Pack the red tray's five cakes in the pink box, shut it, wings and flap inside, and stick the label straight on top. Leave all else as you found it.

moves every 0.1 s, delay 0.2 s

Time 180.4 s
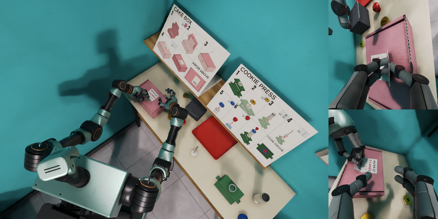C565 R509808416464553577572464559051t500465646i512533647m488533647e505799299 L481826423567574506434563459000t500520643i512504644m488506644e407786347

R488514525
R485518532500501500500
R484519533
R485519530
R490518521
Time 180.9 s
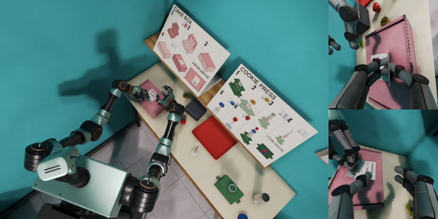C565 R504814427464553577573464559051t500465646i512533647m488533647e501795307 L481826423567574506434563459000t500520643i512504644m488506644e407786347

R493519513 L500499498
R497517506
R499515501
R500511499
R500508498
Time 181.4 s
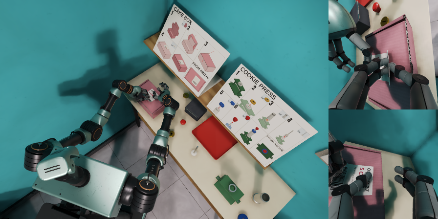C565 R499825438464553577573464559051t500465646i512533647m488533647e499788316 L481826423567574506434563460000t500520643i512504644m488506644e407786347

R500504498
Rt500501500
Rt500499500 Lm500501499
hold
hold
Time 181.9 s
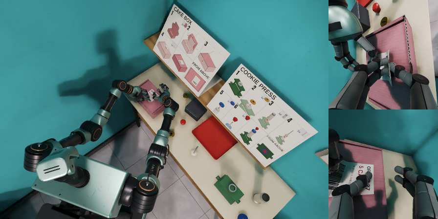C565 R499828438464553577573464559049t500467645i512533647m488533647e499788316 L481826423567574506434563460000t500520643i512504644m488506644e407786347

R499498500 Li500503499
R497494502 Lm500501500
R491494508
R487497512 Lt500496499
R490502509
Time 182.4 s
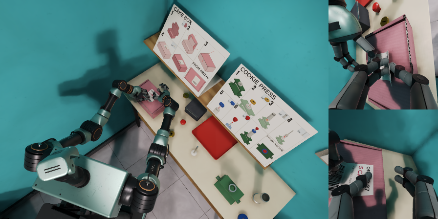C565 R499827438464553577573465559050t500466645i512533647m488533647e499787317 L481826423567574506434563459000t500520643i512504644m488506643e407786347

R496506503
hold
hold
R502498496
R504494493t500499501 Li500504498
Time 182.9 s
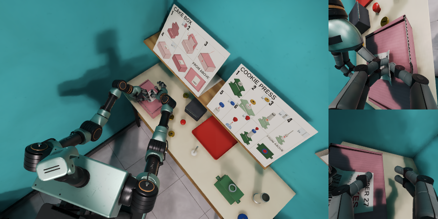C565 R495828443464553577573464559049t500467645i512533647m488533647e498783321 L481826423567574506434563460000t500520644i512504644m488506644e407786347

R509492486
R513493481
R514498480 Lt500496499
R513502482
R509506488
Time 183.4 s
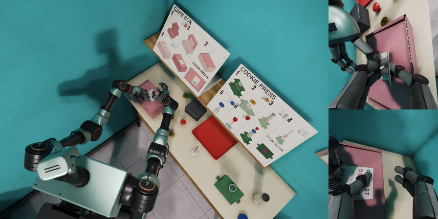C565 R499826438465553577573464558050t500466646i512533647m488533647e499788316 L481826423567574506434563459000t500520644i512504644m488506644e407786347

R504507494
R501504497
hold
R500498497t500499500
R497495496500499499500
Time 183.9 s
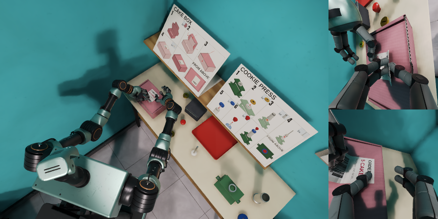C565 R503828433464553577573464558050t500466646i512533647m488533647e501791312 L481826423567574506434563459000t500520644i512504644m488506644e407786347

R490494492500496499500
R483497489500493500500
R487503491500494500500
R494506496 Li500505498m500500499
R499505498
